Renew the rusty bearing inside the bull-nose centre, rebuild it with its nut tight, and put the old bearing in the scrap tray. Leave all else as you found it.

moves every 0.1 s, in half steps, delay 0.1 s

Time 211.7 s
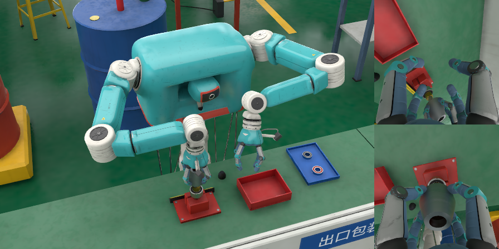C540 R498783523500600501424500565051t500469622i533500623m500534623r468500623e427737518 L542773526490587451566469432059t500536623i537500623m500464623r464500623e613717580

R500506502500476500500i455502470r545502469
R500504502500466500500i455502470r545502469
R500504502500464500500i455502470r545502469
R500504502500464500500i455502470r545502469
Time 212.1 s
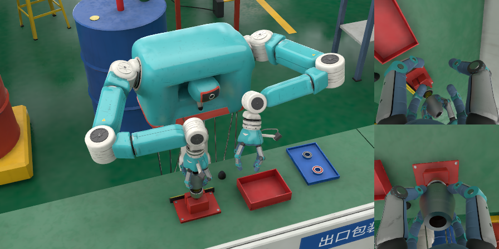C540 R498786523500600501415499552051t500469622i533500623m500534623r468500623e427739518 L542773526490587451566469432059t500536623i537500623m500464623r464500623e613717580

R500504502498464500500i455502470r545502469
R498504502498464500500i455502470r545502469
R498506502500464500500i455502470r545502469
R498506500500464500500i455503470r545502469
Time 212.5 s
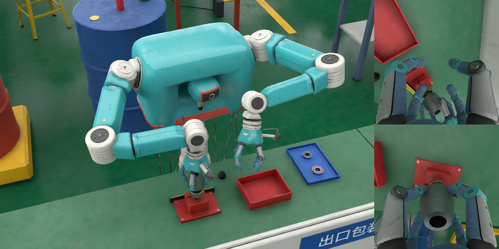C540 R499788523500600500404500526051t500469622i533500623m500534623r468500623e427739518 L542773526490587451566469432059t500536623i537500623m500464623r464500623e613717580

R498506500500464500500i455503470r545502469
R498506502500464500500i455503470r545503469
R498508500500464500500i455503470r545503469
R498510500500464500500i455503470r545503469
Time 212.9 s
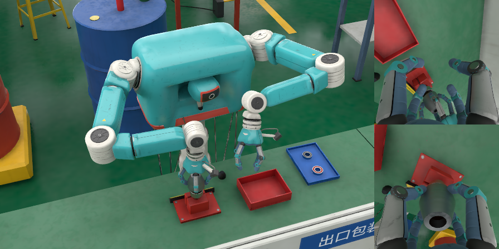C540 R499790523500600500400500499051t500469622i533500623m500534623r468500623e426739519 L542773526490587451566469432059t500536623i537500623m500464623r464500623e613717580

R498510500500464500500i455503470r545503469
R498510500i455503470r545503469
R500510500500510500500i455503470r545503469
R500510500500532500500i455503470r545503469
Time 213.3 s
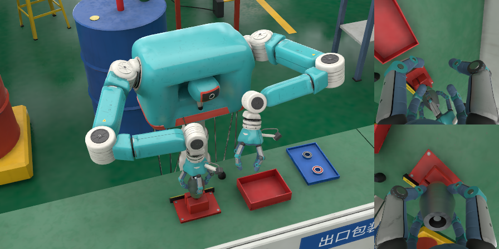C540 R498792523500600500403500476051t500469622i533500622m500534622r468500623e426740519 L542773526490587451566469432059t500536623i537500623m500464623r464500623e613717580

R498512500502538500500i455503470r545503469
R498514502502538500500i455503470r545503469
R500516502500540500500t500532483i455503470r545503469
R498520502500540500500i455503470r545503469
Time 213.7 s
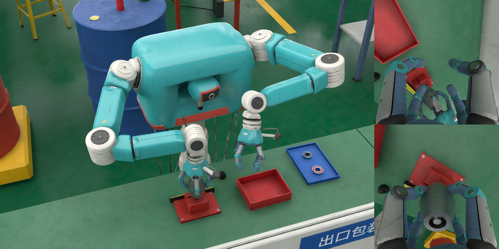C540 R499793523500600500400500500051t500469622i533500622m500534622r468500622e426741519 L542773526490587451566469432059t500536623i537500623m500464623r464500623e613717580

R498524502502538500500i455503471r545503470
R498526502502538502500t500533482r545500471
R498526502502538502500
R498526502502540500500
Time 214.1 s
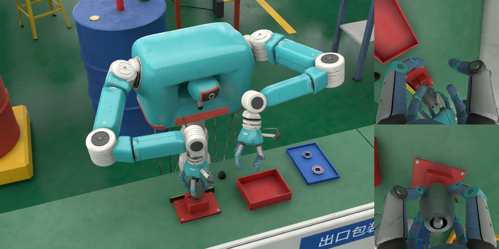C540 R499794523501600499404501528051t500469622i533500622m500534622r468500622e426743519 L542773526490587451566469432059t500536623i537500623m500464623r464500623e613717580

R498526502502540500500
R498526502502538500500
R498526502502538500500
R497524503502532500500
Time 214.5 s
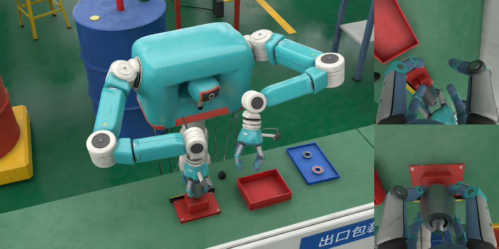C540 R499796523501600499415501553051t500469622i533500622m500534622r468500622e426745520 L542773526490587451566469432059t500536623i537500623m500464623r464500623e613717580

R497522503502518502500
R499514504
R499498504502500500500
R497492503
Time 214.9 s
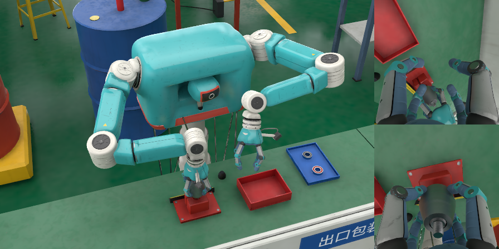C540 R499797523500600499424501565051t500469622i533500622m500534622r468500622e427746520 L542773526490587451566469432059t500536623i537500623m500464623r464500623e613717580

R499492504502500500500
R499494504
hold
hold
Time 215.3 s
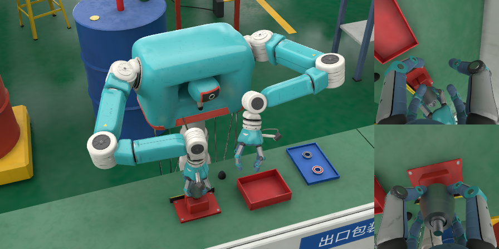C540 R498796523500600500424500565051t500469622i533500622m500534622r468500623e427746520 L542773526490587451566469432059t500536623i537500623m500464623r464500623e613717580

R505490505
R511488507
R513484507
R513478507
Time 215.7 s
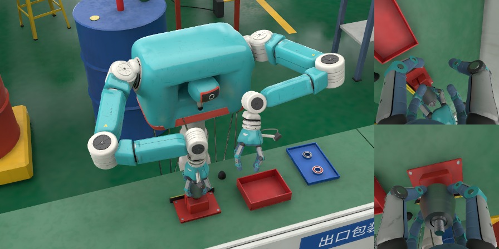C540 R499796523499600500424499565051t500469622i533500623m500534623r468500623e427746520 L542773525491587451566469432059t500536623i537500623m500464623r464500623e613717580

R513474507
R513472507
R513470507
R513470507
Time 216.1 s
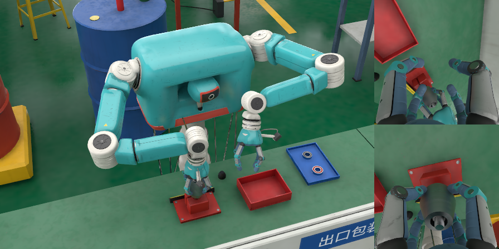C540 R499794523499600500424499565051t500470622i533500623m500535623r468500623e428745519 L542773525491587451566469432059t500536623i537500623m500464623r464500623e613717580

R511470507
R509470506
R507468504
R505470503
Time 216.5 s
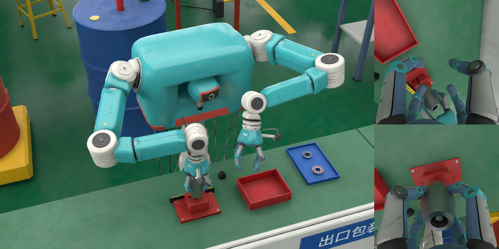C540 R499791523500600501424499565051t500470622i533500623m500534623r468500623e428743519 L542773525491587451566469432059t500536623i537500623m500464623r464500623e613717580

R502472502
R494474501
R492470498
R496468501
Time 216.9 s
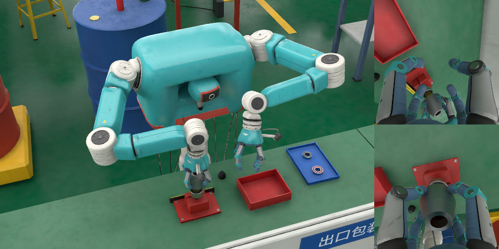C540 R499786523500600501424500564051t500469622i533500623m500534623r468500623e427741519 L542773526490587451566469432059t500536623i537500623m500464623r464500623e613717580

R498478502
hold
R498494502
hold
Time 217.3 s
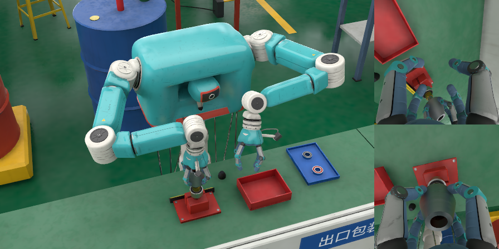C540 R498783523500600500424500565051t500469622i533500623m500534623r468500623e427739518 L542773526490587451566469432059t500536623i537500623m500464623r464500623e613717580

hold
R502500502
R502508502500498500500
R502508502500484500500
R502504502500470500500
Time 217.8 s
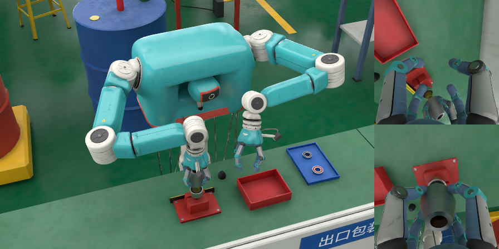C540 R499785523500600501423500564051t500469622i533500623m500534623r468500623e427740518 L542773526490587451566469432059t500536623i537500623m500464623r464500623e613717580

R499502504500464500500
R499504504500464500500
R500504502500464500500
R500502502500466500500
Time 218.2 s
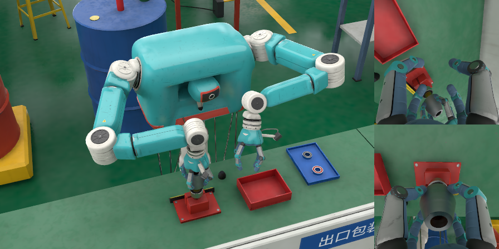C540 R499787523500600501410500543051t500469622i533500623m500534623r468500623e427740519 L542773526490587451566469432059t500536623i537500623m500464623r464500623e613717580

R500502502500480500500
R500502502498496500500
R500504502498514500500
R499504504500530500500
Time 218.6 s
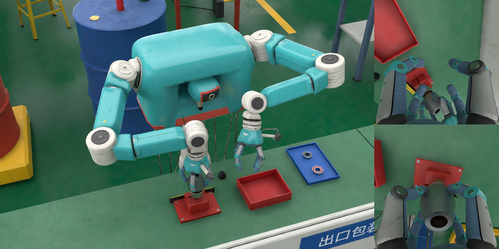C540 R499789523500600500404500529051t500469622i533500623m500534623r468500623e427741519 L542773526490587451566469432059t500536623i537500623m500464623r464500623e613717580

R500502502500536500500
R500502502500536500500
R499504504500536500500
R500504502500534498500
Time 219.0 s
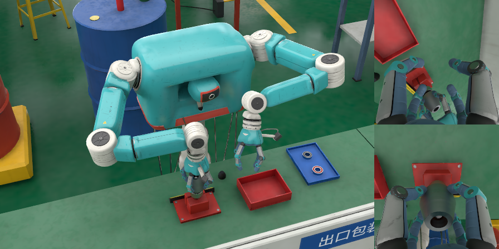C540 R499791523500600500414500551051t500469622i533500623m500534623r468500623e427742519 L542773526490587451566469432059t500536623i537500623m500464623r464500623e613717580

R500500502500522492500
R500496502499508485500
R501494504506500483500
R501494504516498485500
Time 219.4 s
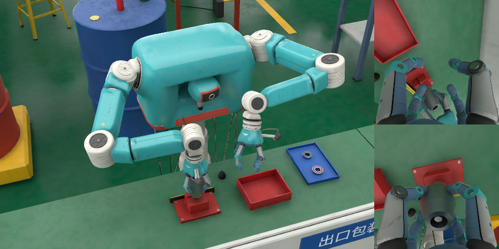C540 R499792523506600500424504565051t500469622i533500623m500534623r468500623e424745520 L542773526490587451566469432059t500536623i537500623m500464623r464500623e613717580

R501494504522498493500
R501494506524498501500
R501494506520498513500
R499496506513498524500
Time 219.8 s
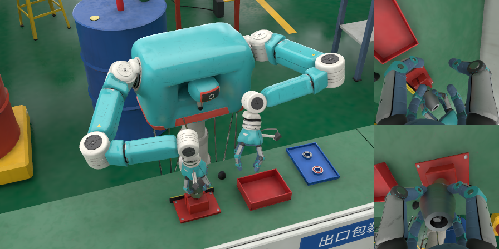C540 R499792523512598514424500565051t500469622i533500623m500534623r468500623e421747521 L542773526490587451566469432059t500536623i537500623m500464623r464500623e613717580

R499496504504496528500
R499496504496496528500
R497496503490498526500e541470493
R498494502483498523500e537458492
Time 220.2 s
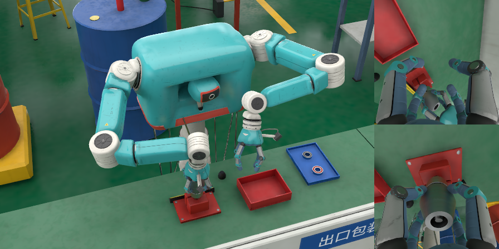C540 R499792524494598519424483563051t500469622i533500623m500534623r468500623e430744519 L542773526490587451566469432059t500536623i537500623m500464623r464500623e613717580

R498494502478498517500
R498494502475496511500
R498494500472496504500
R498494500472498496500
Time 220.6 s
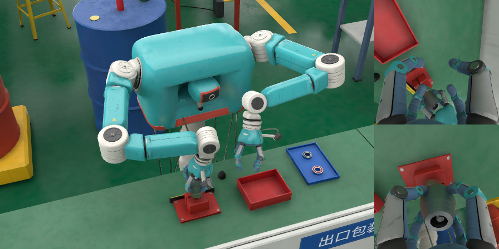C540 R498792523480598504425483564051t500469622i533500623m500534623r468500623e436738518 L542773526490587451566469432059t500536623i537500623m500464623r464500623e613717580

R498494500474498488500
R500494500479498483500
R500494502485498478500
R500494502489496475500
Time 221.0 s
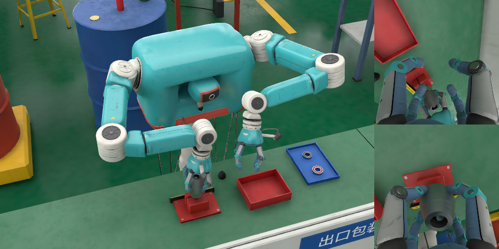C540 R498792522487598485424500565051t500469622i533500623m500534623r468500623e434736518 L542773526490587451566469432059t500536623i537500623m500464623r464500623e613717580

R502494502498496473500
R502494502504498472500
R502494502510498474500
R501494504517498479500
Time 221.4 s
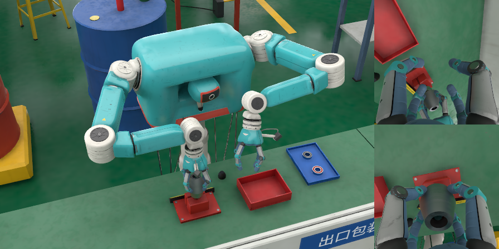C540 R499792522507598482424517563051t500470622i533500623m500535623r468500623e424739519 L542773526490587451566469432059t500536623i537500623m500464623r464500623e613717580

R501494504522498485500
R501496504525496489500
R501496504528496496500
R501496504528498504500
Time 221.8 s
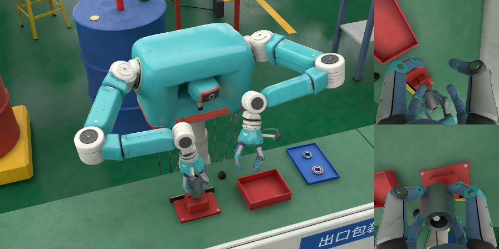C540 R499792523520598497425517564051t500470622i533500623m500535623r468500623e417741520 L542773526490587451566469432059t500536623i537500623m500464623r464500623e613717580

R501496504519498515500
R499496504507498524500
R499496504497500524500
R499494504491500521500
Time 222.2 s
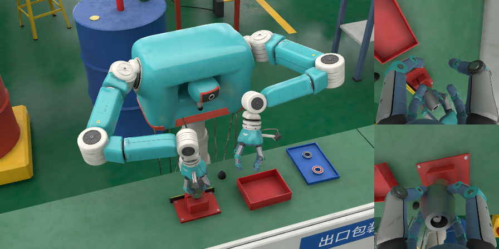C540 R499792523510599511424501564051t500470622i533500623m500534623r468500623e422741519 L542773526490587451566469432059t500536623i537500623m500464623r464500623e613717580

R498494502485500513500
R500494502483500504500
R500494502487500501500
hold
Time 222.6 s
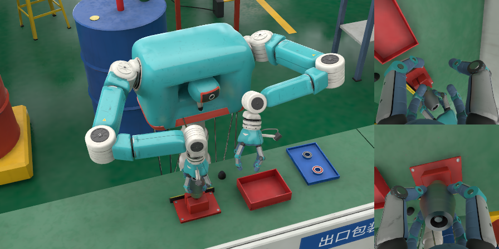C540 R499792523501600502424499565051t500470622i533500623m500534623r468500623e426738518 L542773526490587451566469432059t500536623i537500623m500464623r464500623e613717580

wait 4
R500496502
hold
hold
R499496504504500493500
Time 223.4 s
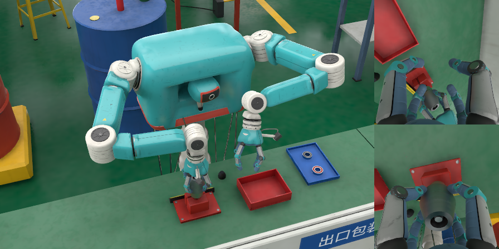C540 R499792523500600500424500565051t500470622i533500623m500535623r468500623e427738518 L542773526490587451566469432059t500536623i537500623m500464623r464500623e613717580

R499496504505500487500
R499496504506500483500
R499494504504500482500e468504505
R501494504504500482500
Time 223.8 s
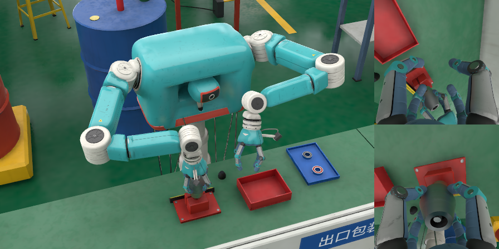C540 R499792523510599503424506565051t500470622i533500623m500534623r468500623e422740519 L542773526490587451566469432059t500536623i537500623m500464623r464500623e613717580

R501494504506500483500
R501494504505500489500
R501492504
R501492504
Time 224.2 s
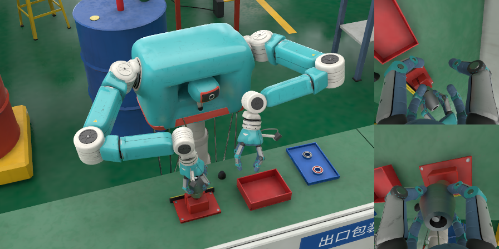C540 R499792523519598506425511565051t500470622i533500623m500535623r468500623e417741520 L542773526490587451566469432059t500536623i537500623m500464623r464500623e613717580

R501490504
hold
hold
hold
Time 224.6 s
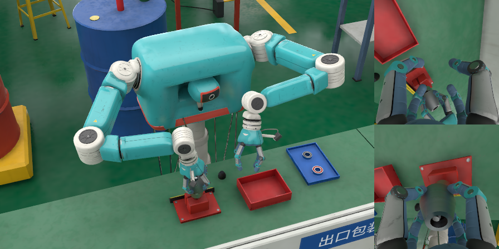C540 R499792523519598506425511565051t500470622i533500623m500535623r468500623e417741520 L542774525490587451566469432059t500536623i537500623m500464623r464500623e613717580

R501490504499500494500i454500469m499453470r545500470
R501490504502500492500
R501488504502500492500 L499496504
R501486504501500494500
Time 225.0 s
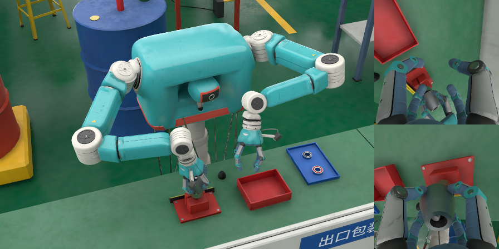C540 R499791523523597507425513565051t500470622i533500623m500535623r468500623e415741521 L542773525490587451566469432059t500536623i537500623m500464623r464500623e613717580

R501484504
R501486504
hold
hold
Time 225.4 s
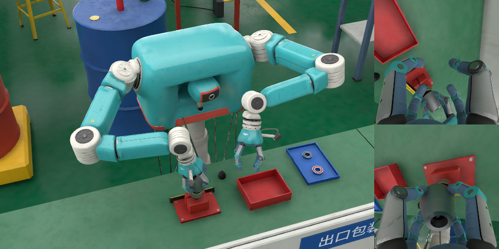C540 R499790523525597508426514565051t500470622i533500623m500535623r468500623e414741521 L542773526490587451566469432059t500536623i537500623m500464623r464500623e613717580

R501496504495500511500
R499500504491500521500
R500502502492498527500
R500504502492498527500
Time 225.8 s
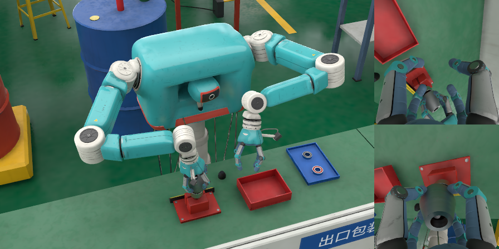C540 R499791523515599504424509565051t500470622i533500623m500535623r468500623e418740520 L542773526490587451566469432059t500536623i537500623m500464623r464500623e613717580

R498504502493500523500
R496504501494502519500
R494502501496500509500m499453470
R490500500500500500500m499453470
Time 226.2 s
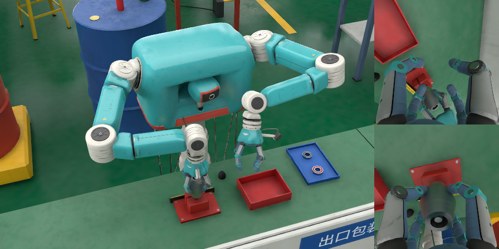C540 R499792523499600500424499565051t500470622i533500623m500534623r468500623e427738518 L542773526490587451566469432059t500536623i537500623m500464623r464500623e613717580

R486500499501500496500i455500469m499453470
R482500498501500496500m499453470
R482498498501500496500i455500470m499453471
R484494498501502496500
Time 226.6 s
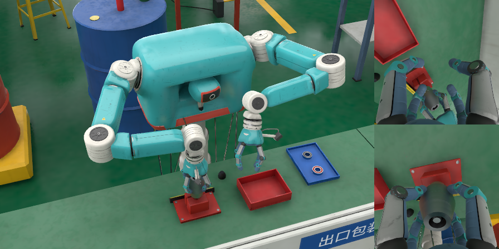C540 R498792523502600501423501564051t500469622i532500622m500534622r467500623e425738518 L543773526490587451566469432059t500536623i537500623m500464623r464500623e613717580

R484492498
R484490498
hold
hold
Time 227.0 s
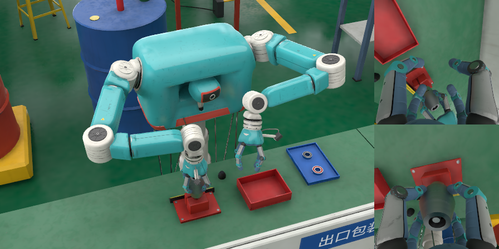C540 R498792523503600501424502565051t500469622i532500622m500534623r467500623e424738519 L543774526490587451566469432059t500536623i537500623m500464623r464500623e613717580

hold
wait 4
R484488498
R484486498
R484484498
